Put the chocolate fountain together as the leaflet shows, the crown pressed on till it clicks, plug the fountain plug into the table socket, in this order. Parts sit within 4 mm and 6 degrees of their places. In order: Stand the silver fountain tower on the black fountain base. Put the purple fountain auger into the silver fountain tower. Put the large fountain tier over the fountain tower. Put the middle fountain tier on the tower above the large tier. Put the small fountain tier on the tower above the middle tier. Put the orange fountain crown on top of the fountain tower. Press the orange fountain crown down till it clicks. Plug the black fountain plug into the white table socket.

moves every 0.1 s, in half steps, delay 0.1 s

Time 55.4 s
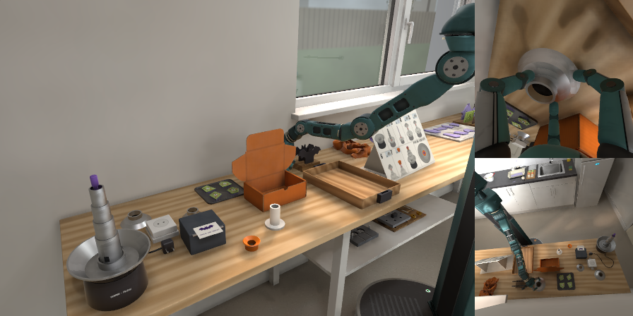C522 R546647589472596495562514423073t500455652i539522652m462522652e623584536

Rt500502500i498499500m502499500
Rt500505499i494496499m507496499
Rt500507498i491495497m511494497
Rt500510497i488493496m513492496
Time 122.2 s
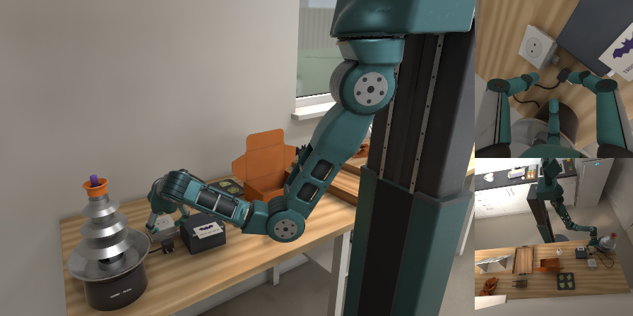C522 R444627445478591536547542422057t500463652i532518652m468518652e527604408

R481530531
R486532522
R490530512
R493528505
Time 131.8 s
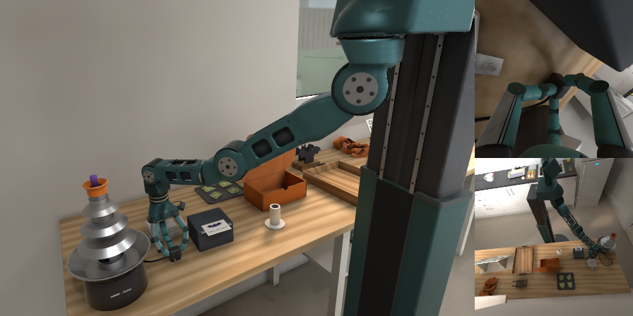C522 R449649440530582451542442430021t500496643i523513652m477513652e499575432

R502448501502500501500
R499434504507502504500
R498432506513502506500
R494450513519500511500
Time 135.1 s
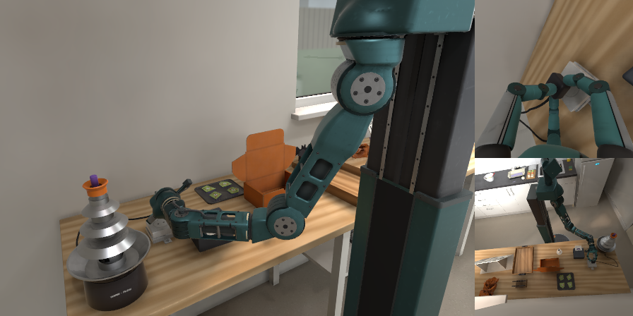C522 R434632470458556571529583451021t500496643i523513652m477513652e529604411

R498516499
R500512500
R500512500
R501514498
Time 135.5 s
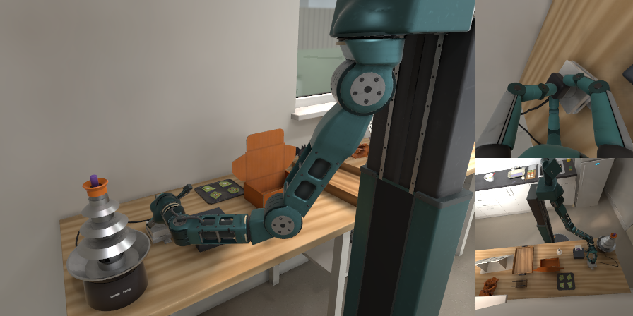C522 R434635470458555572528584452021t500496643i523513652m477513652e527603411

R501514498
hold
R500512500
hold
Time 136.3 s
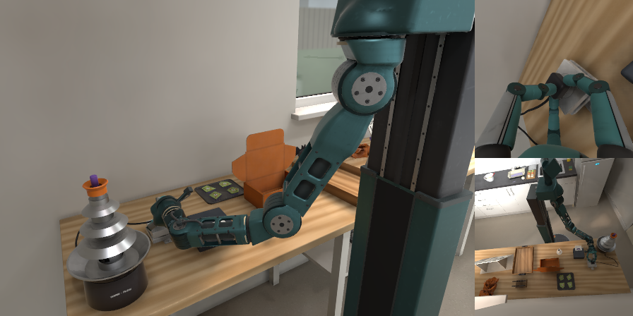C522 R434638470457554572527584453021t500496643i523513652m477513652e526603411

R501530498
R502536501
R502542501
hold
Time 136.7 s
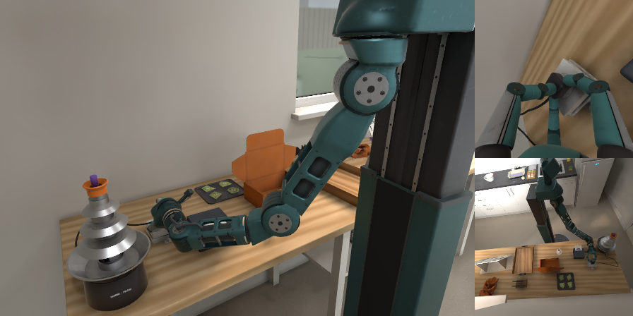C522 R434639470457553573526585454021t500495643i523513652m478513652e525602411

R500540500
hold
R501532498495498496500
hold
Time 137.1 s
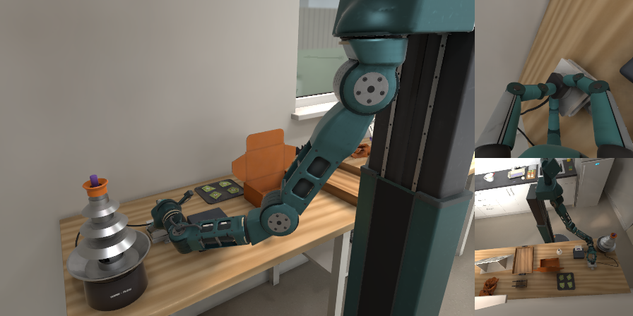C522 R434640470457553573526585454022t500495643i523513652m478513652e524602411

hold
R501522498
R501510498
R501500498
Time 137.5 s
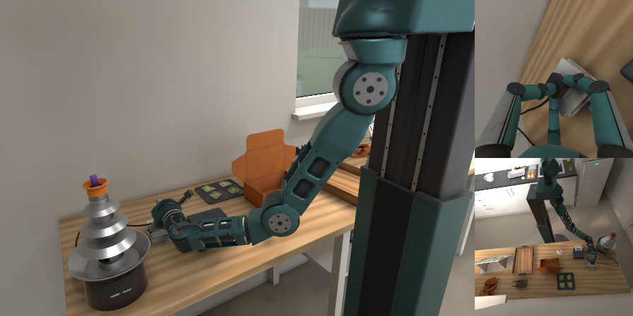C522 R434639470457554572527584453021t500495643i523513652m478513652e525602411

R501490498
R501490498
hold
R503490497
Rm534481479
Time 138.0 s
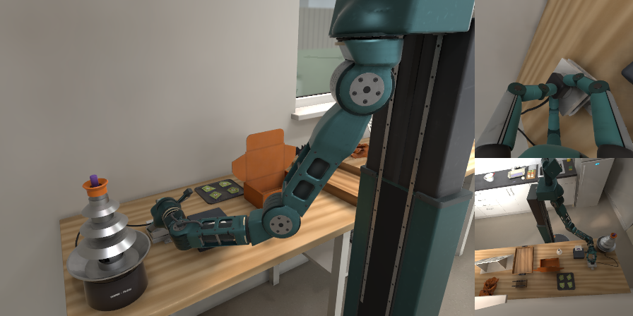C522 R434639470457556571528583452021t500497643i523513653m477513652e527603411

Rt500503499i465480478
R501498498
hold
Rt500505497m534480478
hold
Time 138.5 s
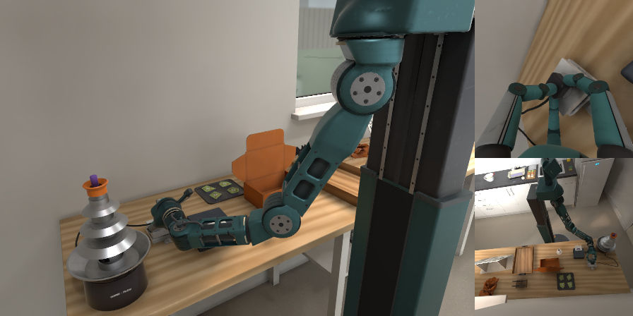C522 R434639470457555572528583452021t500497644i523513653m477513652e526603411

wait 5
R500500500t500501499i469482481m531482482
Rt500488505i483490492m516491492
Rt500474508i500500498m499501499
Rt500471508i505503499m494504500
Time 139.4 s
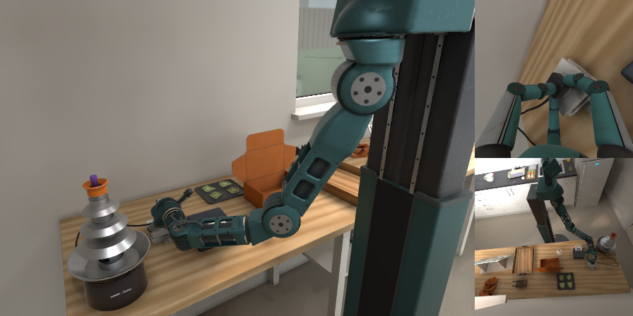C522 R434639470457555572528583452025t500492646i524514653m477513653e526603411

Rt500480505i506503499m493504500
Ri505503500
Ri503502500m498501500
Ri501500500
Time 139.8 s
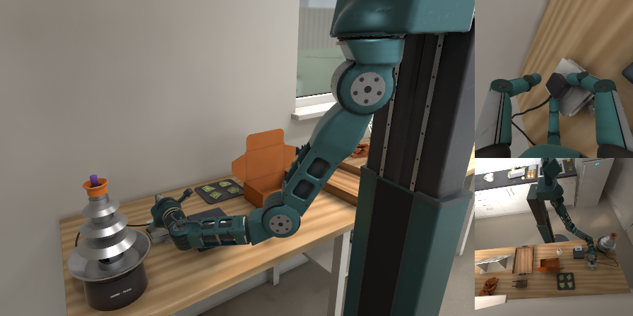C522 R434639470457555572528583452050t500467652i529517652m471517653e526603411

R504484495i499500500
R508458491t500499500i500500501
R510440485t500493500i505503500m495503500
R511434481t500488500i510506500m490506500
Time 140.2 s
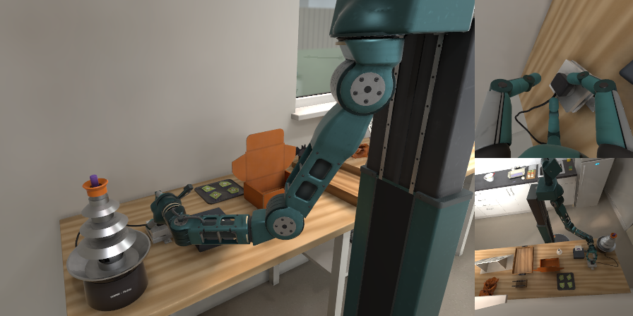C522 R435633469457555572528583452051t500466653i530517653m471517652e528604411

R514430478t500487500i512507500m488507500
R517424475t500491500
R518420470
R518422470
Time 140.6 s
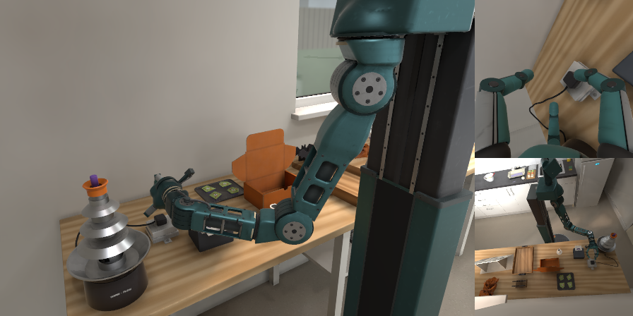C522 R438618463457555571528583452078t500453653i541524653m459523653e533606409

R514432475
R512450484
R506470490
R502488494
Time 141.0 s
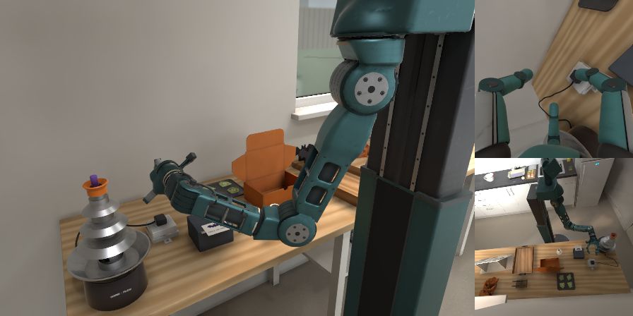C522 R441605459457555571528583452080t500452653i542524653m458524652e534606407

hold
hold
hold
hold
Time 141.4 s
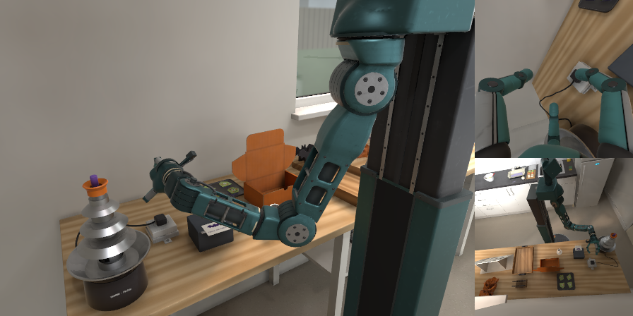C522 R441604458457555572528583452080t500452653i542524653m458524652e534606407

hold
hold
hold
hold
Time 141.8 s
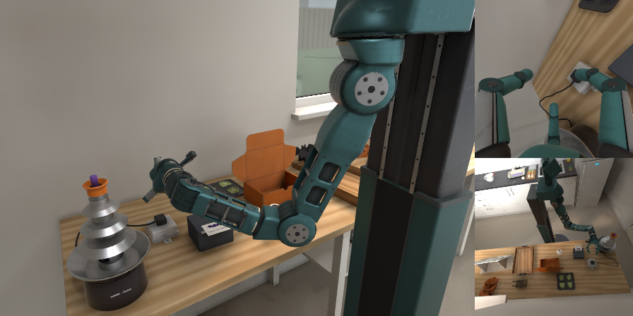C522 R441604458457555572528583452080t500452653i542524653m458524652e534606407

done
